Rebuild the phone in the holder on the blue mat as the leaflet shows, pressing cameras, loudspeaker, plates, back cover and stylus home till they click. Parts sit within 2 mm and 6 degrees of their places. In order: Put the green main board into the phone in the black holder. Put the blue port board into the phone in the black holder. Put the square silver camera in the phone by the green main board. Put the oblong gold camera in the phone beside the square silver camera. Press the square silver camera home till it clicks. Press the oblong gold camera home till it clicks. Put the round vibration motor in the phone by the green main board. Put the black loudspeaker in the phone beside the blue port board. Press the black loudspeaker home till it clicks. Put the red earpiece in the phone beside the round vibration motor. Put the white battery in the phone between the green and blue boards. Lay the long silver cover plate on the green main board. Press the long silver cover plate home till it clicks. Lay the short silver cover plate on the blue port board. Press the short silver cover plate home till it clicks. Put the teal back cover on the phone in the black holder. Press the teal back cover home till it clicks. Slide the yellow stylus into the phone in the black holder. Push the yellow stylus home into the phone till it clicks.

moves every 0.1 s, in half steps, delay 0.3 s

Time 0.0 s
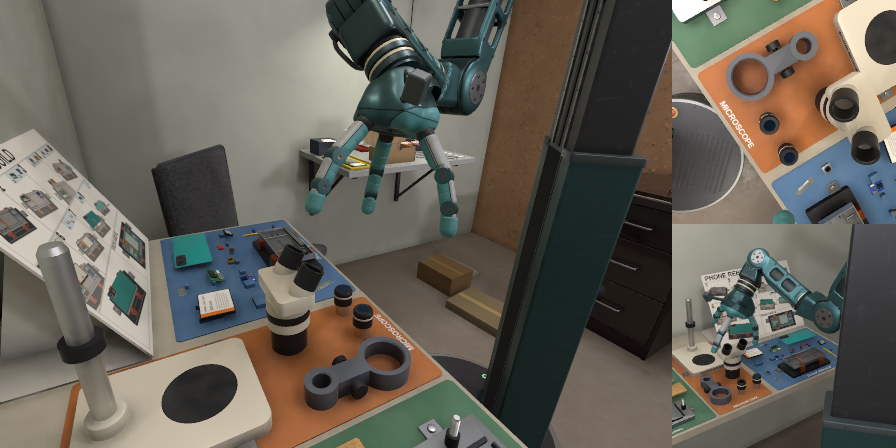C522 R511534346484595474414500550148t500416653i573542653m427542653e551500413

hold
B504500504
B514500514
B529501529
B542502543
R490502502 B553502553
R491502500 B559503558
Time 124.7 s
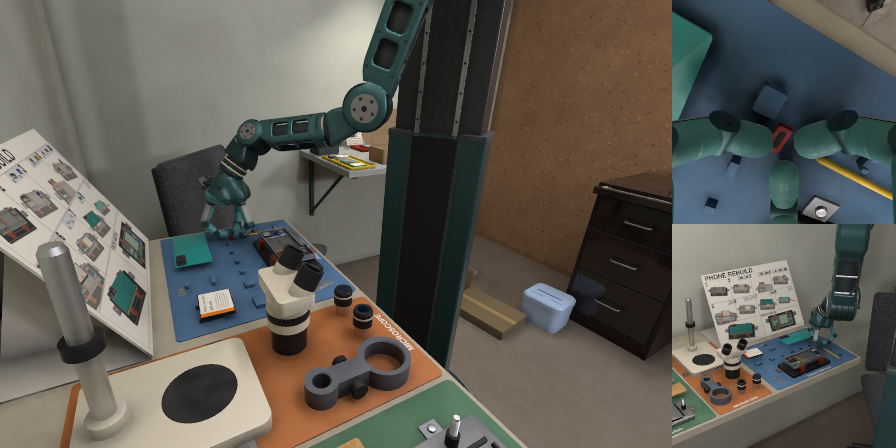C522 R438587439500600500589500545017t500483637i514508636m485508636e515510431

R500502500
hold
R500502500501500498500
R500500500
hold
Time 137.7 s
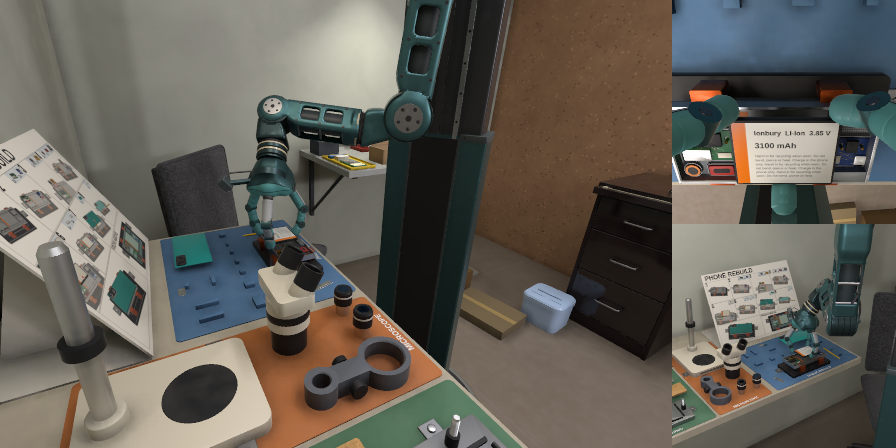C522 R468574416500600500503500600069t500459652i536521652m461522652e534514425

Ri489499498
Ri490499498
Ri490499498
Ri490499498
Ri490499498
Ri490499498
Rt500503499i495500499m507496499
Rt500499500i499500500m500500501
Ri501500500m499500500
Rt500499501i501501500m499501500
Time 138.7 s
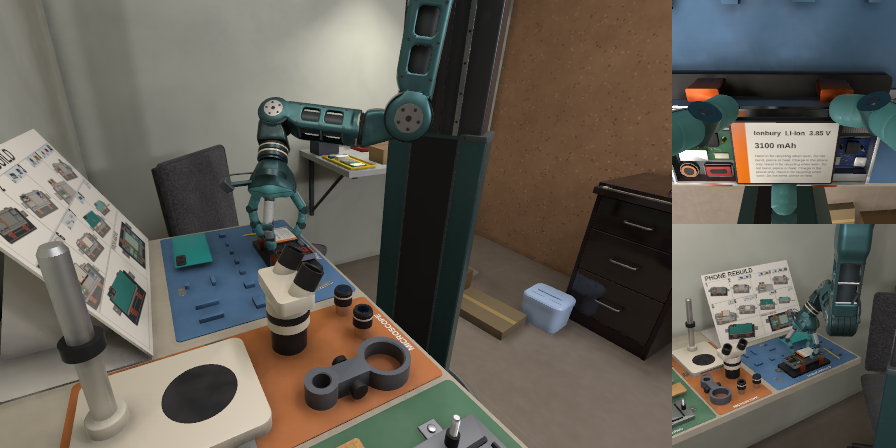C522 R468575416500600500502500600069t500459652i536521652m461522652e534514425

R500502500t500498501i502501501m499501500
Rt500497501i502501501m498501500
Rt500498500i503502501
hold
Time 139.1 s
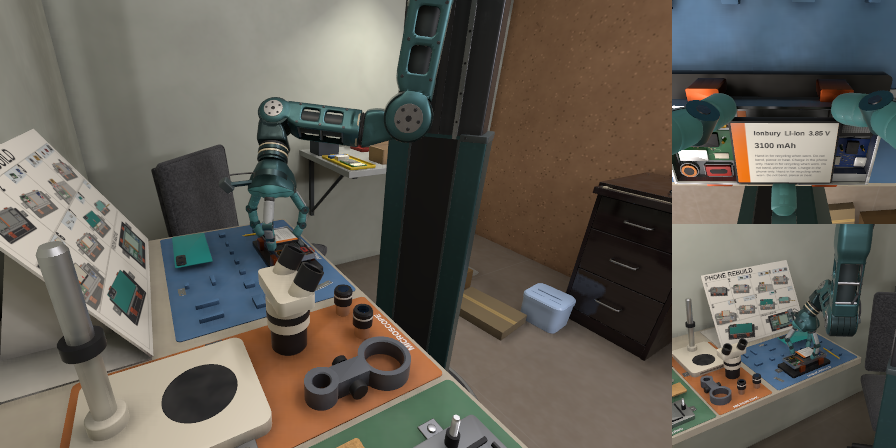C522 R468575416500600500502500600073t500457653i537521652m459524653e534514425

hold
Ri504502500
hold
Ri504502500
hold
R500500500
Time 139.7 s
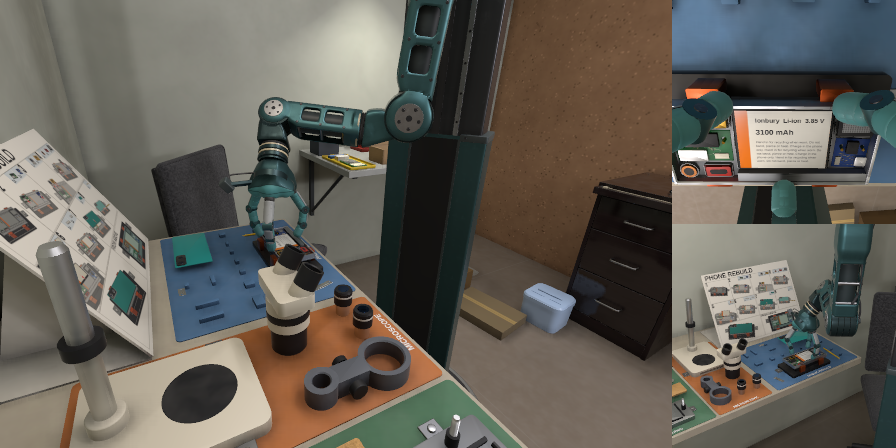C522 R468575416500600500502500600076t500455653i539522652m458524653e534514425

Ri499500500
hold
R500496500t500499500
R500490500t500498500
R500480500i501500500
R501470498
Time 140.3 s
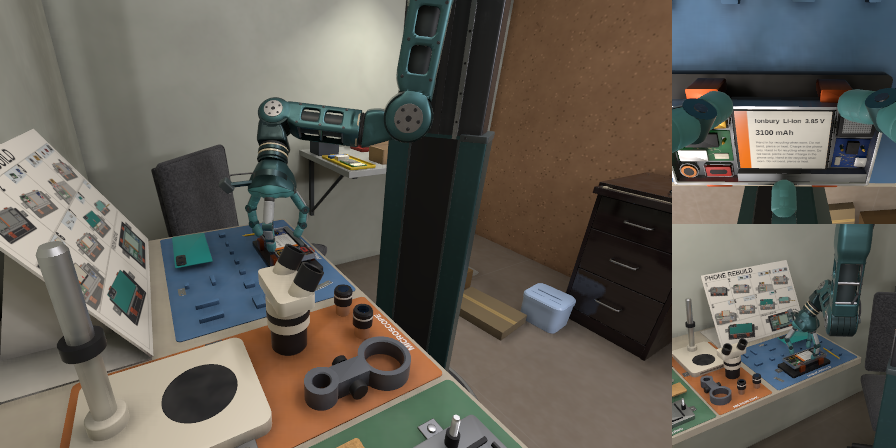C522 R468575416500600500502500600078t500455653i541523652m458524653e534514425

R501472498t500499500
R502484501m501500500
hold
R500500500
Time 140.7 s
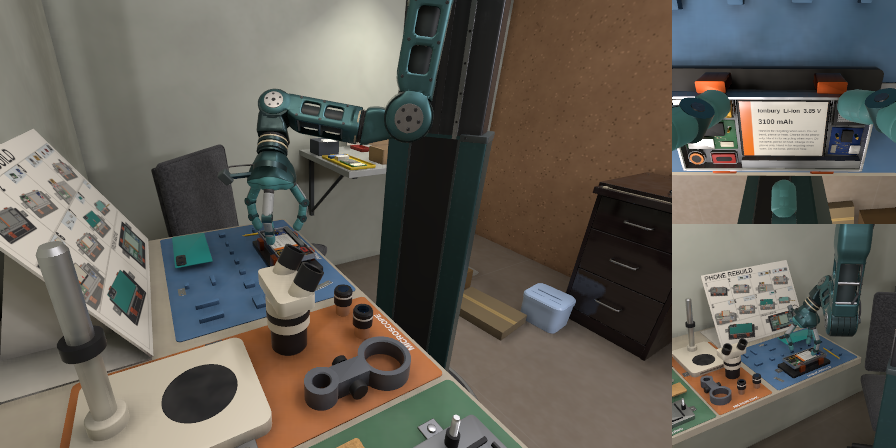C522 R468570416500600500502500600079t500453653i541524652m458524653e534514425

hold
R508500492501498498500t500501500i499499500m501499500
R524500480500492496500t500508499i491495499m509495499
R547500464497484492500t500502500i498499500m502499500
R567500448495478487500t500507499i491495499m509495499
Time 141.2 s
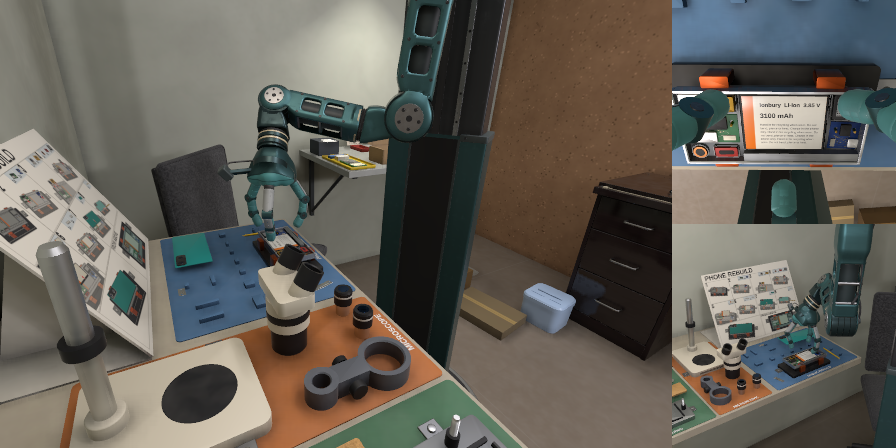C522 R468569416500600500502500600079t500452653i541524652m458524653e534514425

R577500440494476484500t500498500i503502500m498501500
R580502437494474484500t500498500
R578506438494474484500
R578516438492474483500
